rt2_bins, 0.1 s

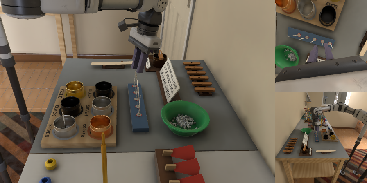R 699 -148 124, -19 -11 -98, -51 86 1, 22. Base. Camera 647 -869 529, 6 82 -57, 100 -5 5

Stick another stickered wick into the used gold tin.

0 128 128 128 128 128 128 203 128 128 128
